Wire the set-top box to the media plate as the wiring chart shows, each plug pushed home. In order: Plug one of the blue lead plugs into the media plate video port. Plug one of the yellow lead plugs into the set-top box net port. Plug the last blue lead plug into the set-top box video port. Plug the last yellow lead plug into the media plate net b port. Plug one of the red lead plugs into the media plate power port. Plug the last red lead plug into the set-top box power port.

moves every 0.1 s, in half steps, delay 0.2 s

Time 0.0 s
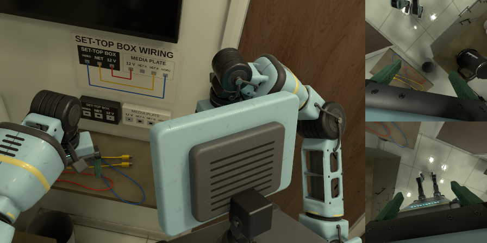C541 R535639389500600499592500540110e602621398 L452652362500600501408500460110e439619290

hold
B505500496
B516502487
B531503474
B545503463
B554504457
B556504455
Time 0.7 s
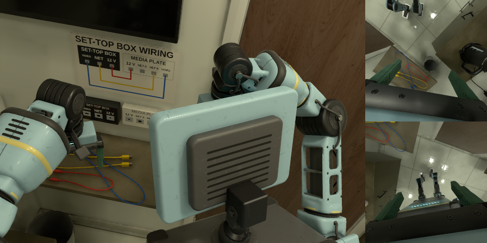C541 R536639401500600500594500534110e603621406 L451652379500600501406500467110e433619309

B552503457
B544503464
B532503474
B516501486
hold
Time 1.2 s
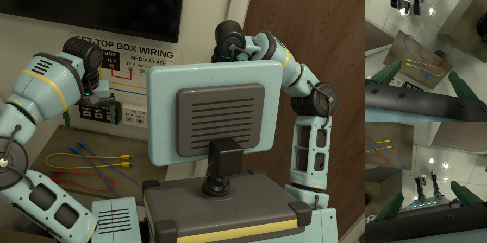C541 R539639430500600499598500519110e607621422 L453653421500600500402500481110e424619350

hold
hold
hold
hold
hold
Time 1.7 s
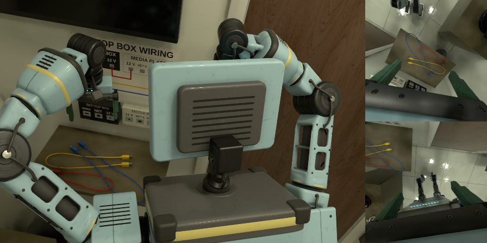C541 R540639428500600499598500519110e607621422 L453652420500600501402500482110e424619352

hold
hold
hold
R503504501 L501502502502494499460
R518524497500506500500 L504512509517468495460
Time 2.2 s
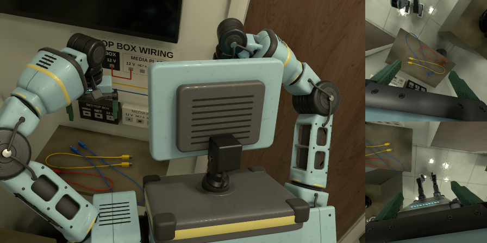C541 R540639428500600499598500519110e607621422 L453652420500600501402500481110e424619352

R535548495500512500500 L509522516532438489460e474520461
R549568493500516500500 L507526519538426481460e463532456
R558578494500518500500 L504524520538426476460e466534451
R560582493500518500500 L494526524540428471461
R562584493498518501500 L485528527544430465500
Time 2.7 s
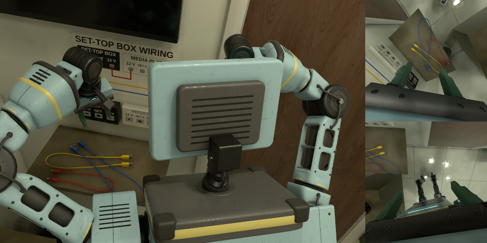C541 R551655427500600500600500506110e621626425 L454658425505594532430527434042e418625342

R561584491498520501500e571556515 L464530534550438463500
R559582492500520500500e568556509 L445532541556448467500
R554578496500518500500e563546496 L437532547558470479500
R552572495499516498500e558540490 L436526545556490495500
R546562492499514498500e551536488 L443518542550502508500
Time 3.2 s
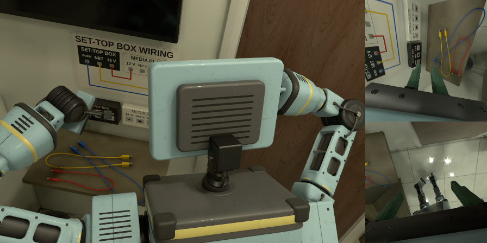C541 R566676424500600499600500490110e641640426 L443666434506569572474571435024e404647329

R539552495500512500500e543532489 L457512539543508517500
R533546497500510500500e537528490 L465508536537512524500e478662541
R532544498500510500500e534526489 L471506531534512527500e493640537
R529540497500510500500 L478504526531510529500e506598521
R522528496 L485498523527510530500e508570514
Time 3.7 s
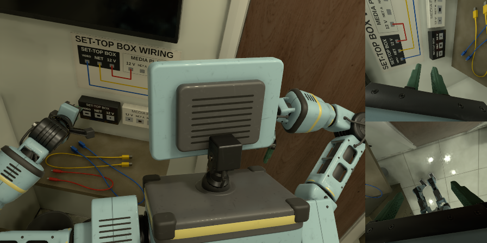C541 R577690423500600499598500479110e653649423 L432669445507535593458586471024e395689335

R512512497500502500500 L489496522526512528500e510558509
L493496526532518537500
R498500501 L503492533541524555500
L516492535547528563500
L527490530547530565500
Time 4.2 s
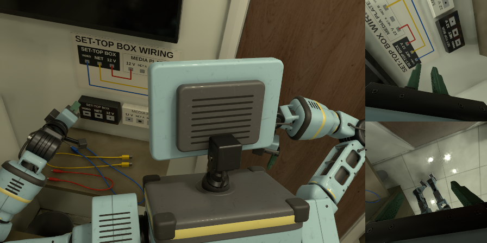C541 R579694422500600499597500476110e656651421 L431667453516505599423564509024e398704337

L531494524538526558500
L527498515529520545500
L521500509521516537500
L519502510518514534500e497360497
L524504512519518536500e506378519
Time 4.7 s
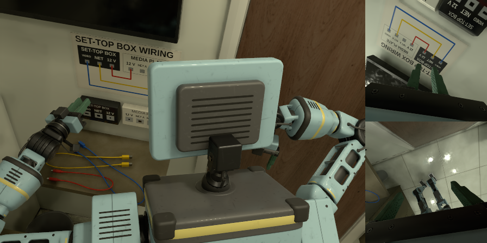C541 R579694422500600499597500476110e656651422 L437666458537489592409517539024e395685334

L536514516520526550500e514388540
L543528517518534568500e526380559
L540546519510538578500e540372568
L524562518497536579500e554376577
L500578517484530578500e570380580
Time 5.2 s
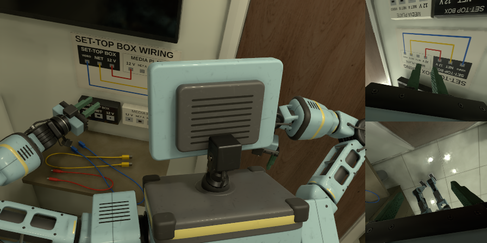C541 R579694422500600499597500476110e656651422 L446673462562503579426467559024e401651345

L480590514472520580500e584392581
L461598511463510579500e583414574
L448594505463502575500e575440569
L453578501471500561500e561460555
L462562498478498548500e540480540
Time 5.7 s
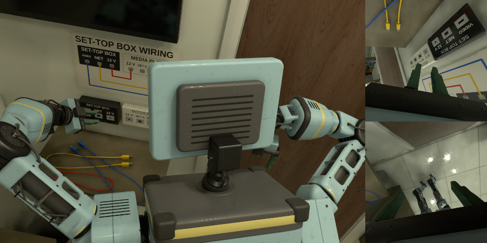C541 R580694423500600499597500476110e656651421 L439699466545569557475449582024e421626366

L468554495482498542500e517496528
L471550497482500542500e504508522
L471548498485502543500e503512523
L473546498488502541500e501512523
L475544497488504541500e501514523
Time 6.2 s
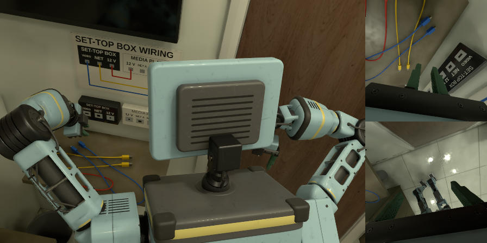C541 R580694422500600499597500476110e656651422 L431712465516588545492456590024e426626374

L474544495488506541500e500518528
L477546496490508545500e499522530
L480542499491512549500e498526533
L482542498490514551500e498532538
L486542501492520555500e499536541
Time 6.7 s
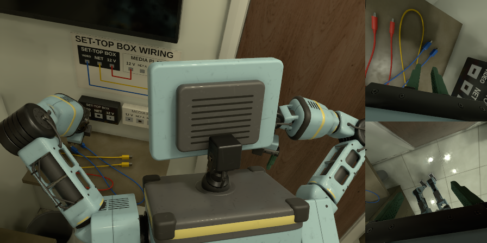C541 R580694422500600499597500476110e656651421 L425725464478591535517468593024e425631382

L493542503491528559500e497548546
L502540506493534563500e496560549
L512534508495538564500e498564548
L519526510499534556500e497564542
L513512506500520532500e499540524
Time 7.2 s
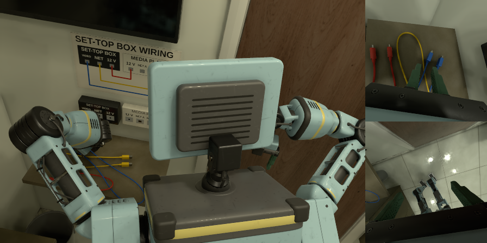C541 R580694422500600499597500476110e656651422 L425736465442570542554495584024e424645394

L504504500
hold
L500500500
L493504505500500500495
L472512522e475530493
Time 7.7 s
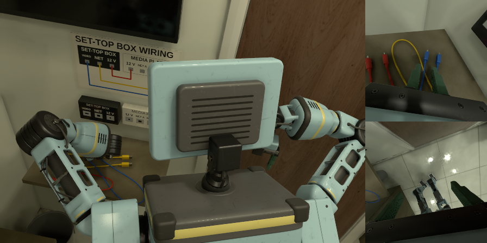C541 R580694422500600499597500476110e656651421 L426737466438564545559500581024e424650397

L451520534499502498500e460554486
L442526538e460564486
L451530533500502500500e470558490
L471532520e487542501
L492532507
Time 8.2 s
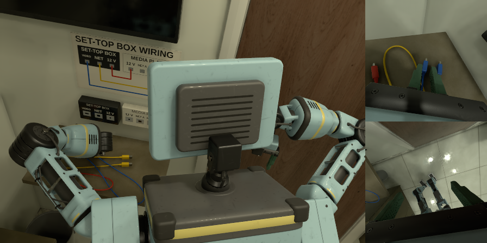C541 R579694422500600499597500476110e656651421 L415743474439565545560500580019e417663395

L501518502
hold
hold
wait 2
L499502498501500502500
L499506498
